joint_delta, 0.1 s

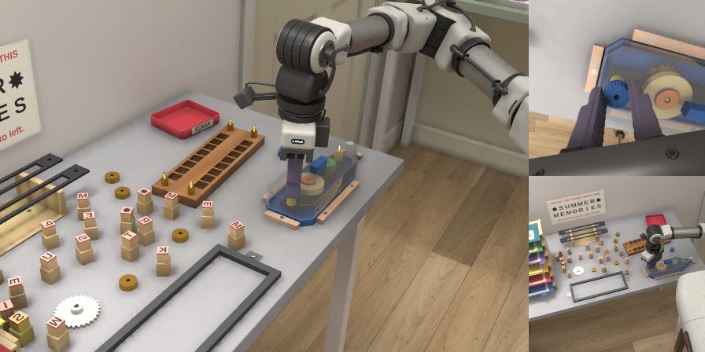R joints 30 98 -76 122 -76 97 55, 576 210 57, 0 0 -100, 62 -78 0, 23. Torso joints 486. Camera 60 888 602, 55 -65 -53, -74 -67 5

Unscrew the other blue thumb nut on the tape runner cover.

R498492502500495506222492
